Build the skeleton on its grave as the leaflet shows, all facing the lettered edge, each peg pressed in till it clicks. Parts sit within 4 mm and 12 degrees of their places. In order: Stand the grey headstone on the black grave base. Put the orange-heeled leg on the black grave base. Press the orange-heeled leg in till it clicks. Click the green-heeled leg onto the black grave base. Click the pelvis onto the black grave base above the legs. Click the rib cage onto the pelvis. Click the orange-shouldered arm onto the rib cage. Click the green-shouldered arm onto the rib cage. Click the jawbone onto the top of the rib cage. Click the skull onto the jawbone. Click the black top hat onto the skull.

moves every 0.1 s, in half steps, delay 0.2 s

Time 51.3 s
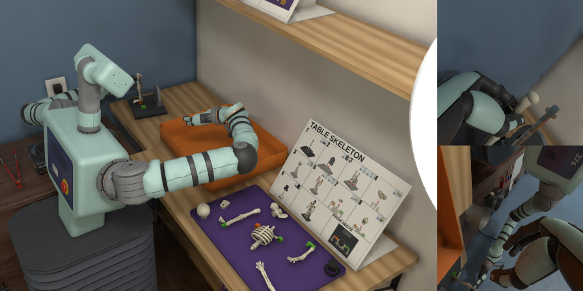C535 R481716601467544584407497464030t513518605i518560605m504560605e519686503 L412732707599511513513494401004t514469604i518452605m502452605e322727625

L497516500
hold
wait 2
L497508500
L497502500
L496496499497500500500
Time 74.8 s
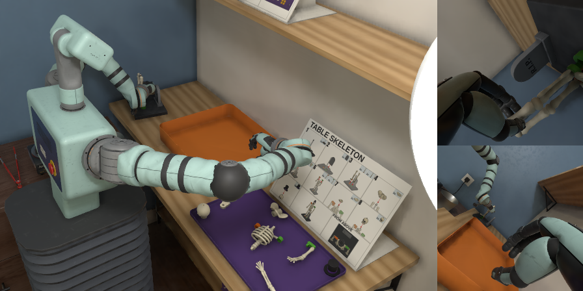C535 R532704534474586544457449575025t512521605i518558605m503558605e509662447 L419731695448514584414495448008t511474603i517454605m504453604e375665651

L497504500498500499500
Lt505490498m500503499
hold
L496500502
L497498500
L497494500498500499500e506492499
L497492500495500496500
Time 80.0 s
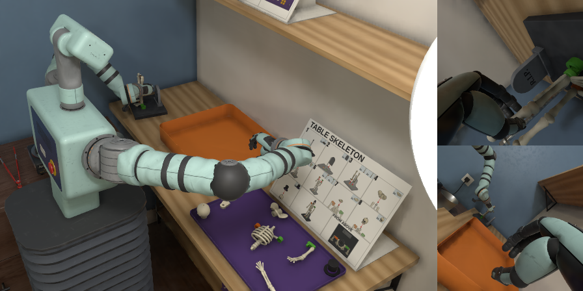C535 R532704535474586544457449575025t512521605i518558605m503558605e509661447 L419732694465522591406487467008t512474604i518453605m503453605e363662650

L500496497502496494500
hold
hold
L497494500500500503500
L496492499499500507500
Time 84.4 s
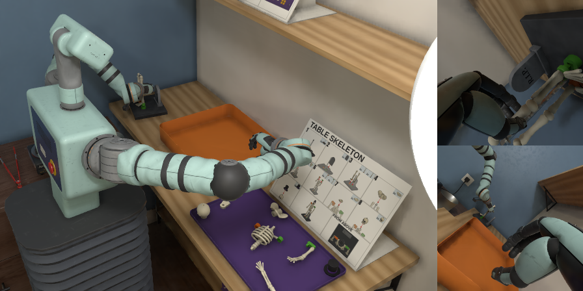C535 R532704535474586544457449575025t512520605i518558605m503558605e509661447 L419732694462522590408482465008t513474604i518453605m503454604e363662650

L500506500
L498506499
L498504499
hold
hold
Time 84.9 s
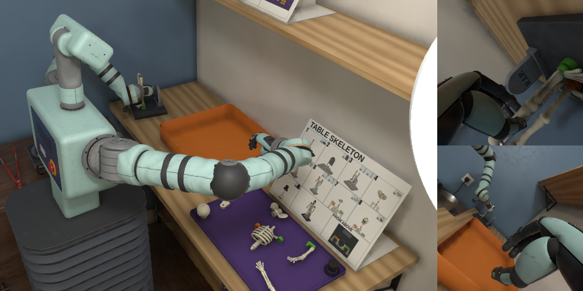C535 R532704535474586544457449575025t512521605i518558605m503558605e509661447 L418734694462522590408482465008t513474604i518453605m503454604e364664650

L498502499t503486496i499509497m500503499
L498506499t504475490i498516493m501506497
L497510500t506466482i498522488m501510494
L497512500i500523488
L497514500t508466481m500511494e516506502
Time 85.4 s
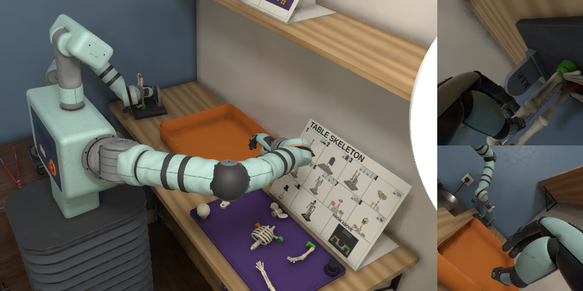C535 R532704535474586544457449575025t512521605i518558605m503558605e509661447 L419735694462521590408483465006t511473604i515453605m504454604e365664650

L496516502i500523488
Lm501510495
Lt507466482i500523487
L495512503
hold
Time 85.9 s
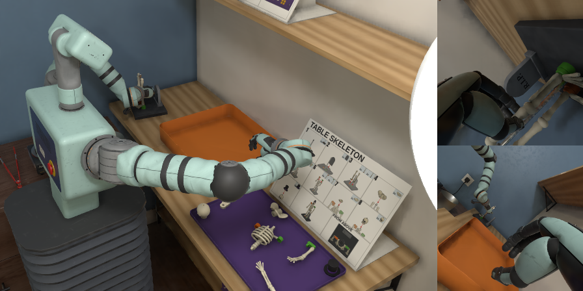C535 R532704534474586544457449575025t512520605i518558605m503558605e509661448 L419736694462520590408483465006t510472604i516454605m503454604e367665651

hold
L495508503
L496502502
L496498502
L496494502
hold
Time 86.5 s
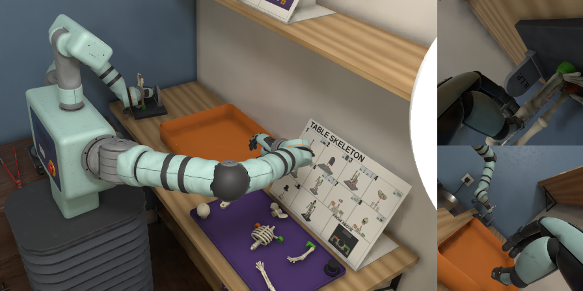C535 R532704534474586544457449575025t512521605i518558605m503558605e509661448 L419735694462521590408483465006t511473604i517454605m504454604e366664650

hold
hold
Lt502481493i500512495m500505498
Lt499500500i500501500m500501500
Lt500501500i500499500m500499500
Lt500501500i499499500m500498500
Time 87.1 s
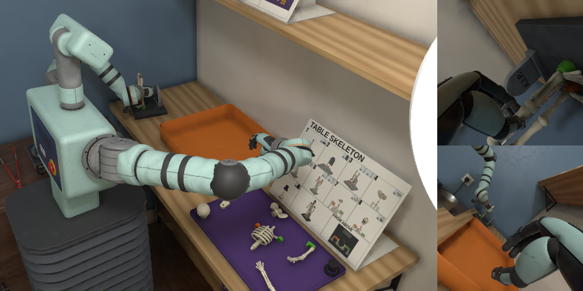C535 R532704535474586544457449575025t512520605i518558605m503558605e509661447 L419735694462522590408483465007t512473604i518453605m504454604e365664650

Lt500501499i499498499m500498499
Lt500502500i500498500m500497500
Lt500506500i500491500m500492501
Lt501505500i501492500m500492501
Lt501502500
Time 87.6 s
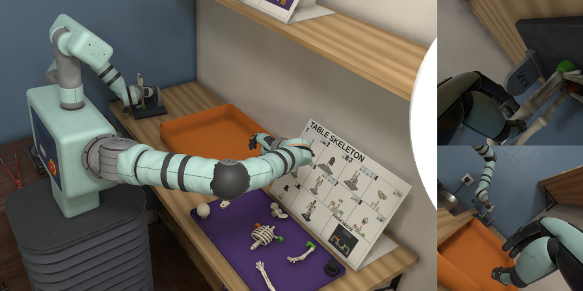C535 R532704535474586544457449575025t512521605i518558605m503558605e509661447 L418735695462522590408482465013t512477604i517450605m504451604e365664650

Lt501499500m499497500
L501496496
L505494491
L512488481t500505500i500494500m500493500
L522484469498498499500t500511500i500489500m500488500
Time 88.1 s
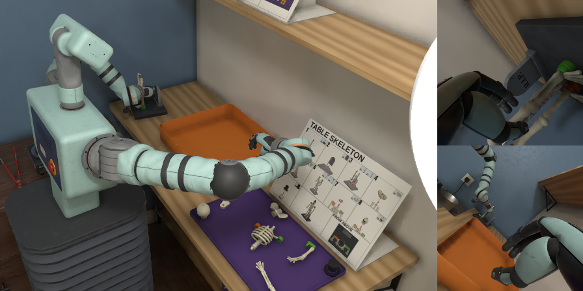C535 R532704535474586544457449575025t512521605i518558605m503558605e509661447 L419735694462521590408482465023t513479604i518443605m503443605e366664650

L533478457497494495500m500490500
L545472449493490487500
L553468448487484477500e544496502
L562468447482480471500e553492501
L569470445477476467500e560494498
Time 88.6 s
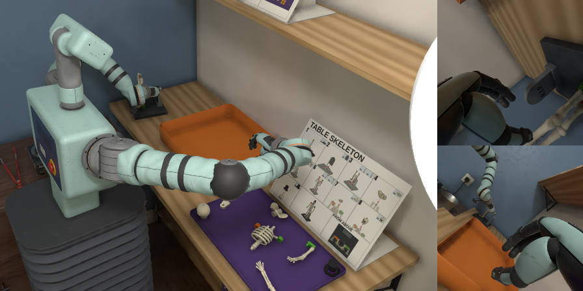C535 R532704535474586544457449575025t512521605i518558605m503558605e509661447 L429729682458531585409489459045t513489604i518432605m503432605e372663651

L574472444476476469500e564496496
L577472444476476469500e566496493
L578476442477478472500e573496488
L578478442477478472500
L577482444475478473500
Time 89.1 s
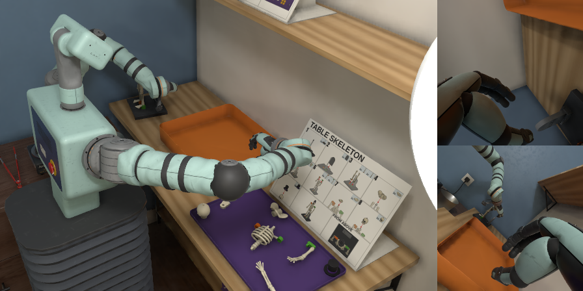C535 R532704535474586544457449575025t512520605i518558605m503558605e509662447 L450723665455562564420503440045t513490604i518432605m503432605e390661649

L576484445474480475500
L574486444473480473500
L576488445470478474500
L575494447468476475500
L569498450467476474500
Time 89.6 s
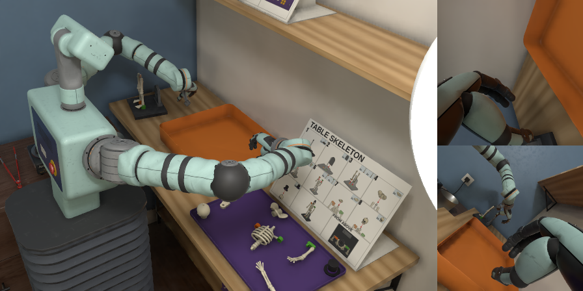C535 R532704535474586544457449575025t512521605i518558605m503558605e508662447 L473720648462586535436503423045t513490604i518432605m503432605e408661642

L564502454466478476500
L554506461464478477500
L544512466464476477500
L534518473465478480500
L523524480467482484500
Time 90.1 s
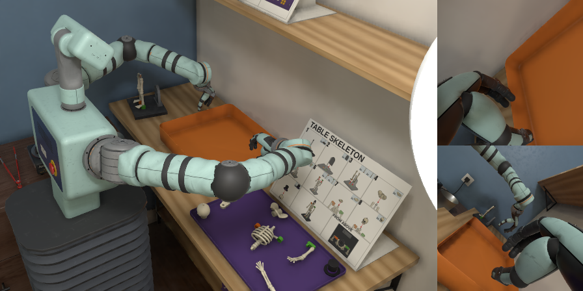C535 R533704535474586544457449575025t512520605i518558605m503558605e508662447 L491723634477597496455486412045t513490604i518432605m503432605e418664637

L513524487471484488500
L505520494481490492500
L501510496491494495500
L497502498497498498500
hold
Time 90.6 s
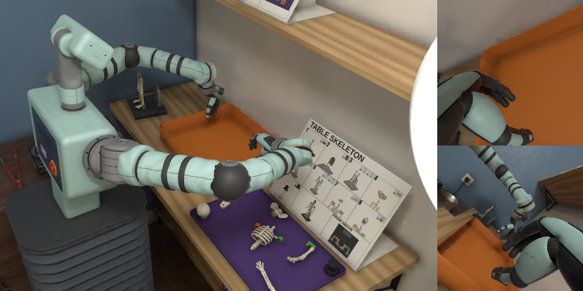C535 R533704535474586544457449575025t512521605i518558605m503558605e508662447 L496728630488595472464470412045t513490604i518432605m503432605e419669637

hold
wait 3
L496498502
hold
hold
hold
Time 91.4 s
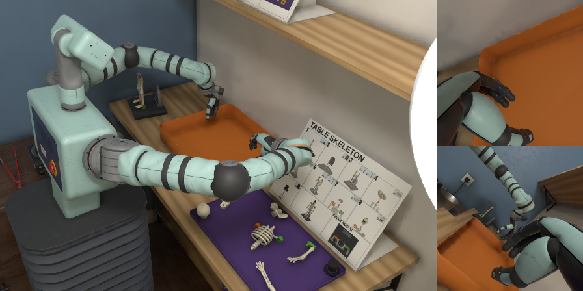C535 R532704535474586544457449575025t512521605i518558605m503558605e508662447 L495729630488595472464469412045t513490604i518432605m503432605e418670637

B500500497
B501498488
B501495476
B502493465
B502491454
B503489444
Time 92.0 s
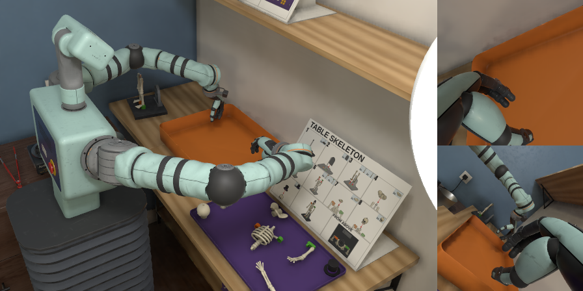C535 R534704527477586545461450577025t512521605i518558605m503558605e506662442 L502729624487595472459469414045t513490604i518432605m503432605e424670635

B503487437
B503486431
B503485427
B503485426
B503486427
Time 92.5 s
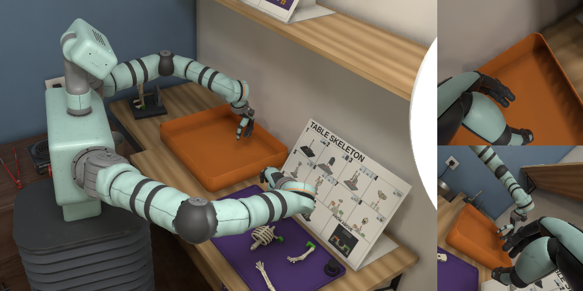C535 R537704489488586549481449584025t512521605i518558605m503558605e491662415 L529729590481595476440469426045t513490604i518432605m503432605e453670622

B503486429
B503487434
B503488442
B503490450
B502492460
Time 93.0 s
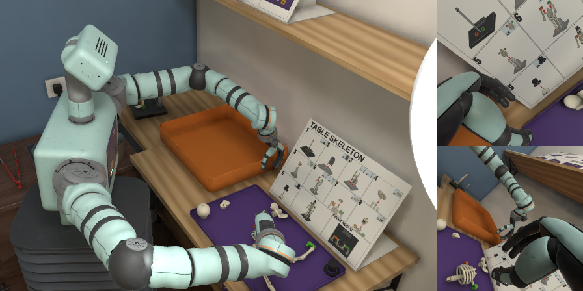C535 R528704443503586551506449586025t512521605i518558605m503558605e459662383 L549729542475595483421469446045t513490604i518432605m503432605e489670592

B501494472
B501497484
hold
hold
hold
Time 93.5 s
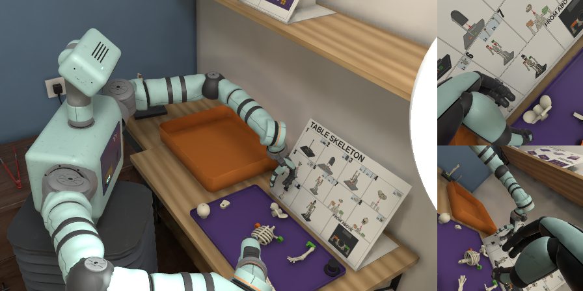C535 R522704429508586550514449585025t512520605i518558605m503558605e448661376 L552729526473595486417470454045t513490604i518432605m503432605e497670581

hold
hold
hold
hold
hold
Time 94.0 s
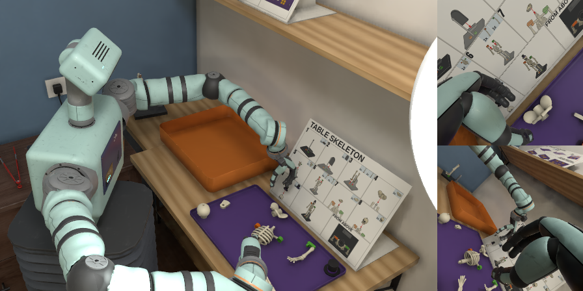C535 R522704429507586550514449585025t512521605i518558605m503558605e448662376 L553729526473595485417469454045t513490604i518432605m503432605e497670581

L498514504
L500534504
L502554502
L502566502
L500568504
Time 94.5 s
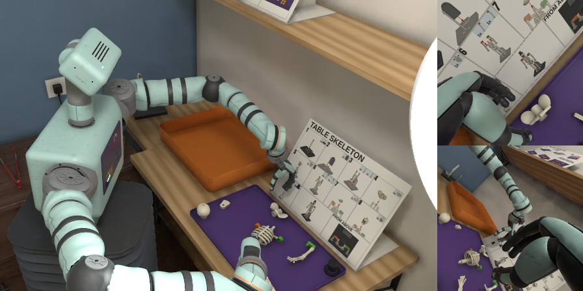C535 R522704429507586550514449585025t512521605i518558605m503558605e448662376 L553734527473595485417469454045t513490604i518432605m503432605e497672580

L500564504
L498552502
L496538502
L494524500
L492512498
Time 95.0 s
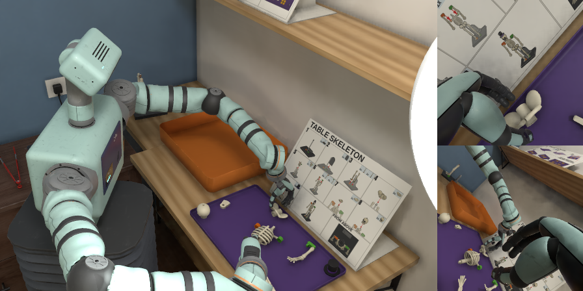C535 R522704429507586550514449585025t512520605i518558605m503558605e448662376 L553753527473595485417469454045t513490604i518432605m503432605e497684578

L486504496
L480500492
L476498490
L474496488
L480496490
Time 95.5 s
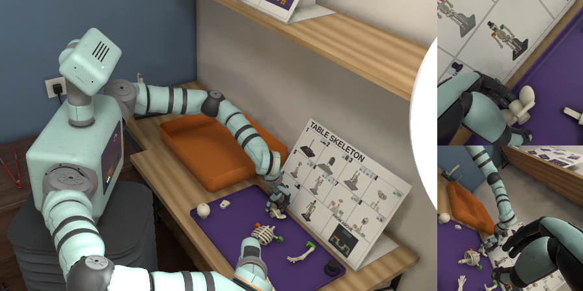C535 R522704429507586550514449585025t512521605i518558605m503558605e448662376 L550755525473595485417470454045t513490604i518432605m503432605e497685578

L486498494
L490498498
hold
L498496502
hold
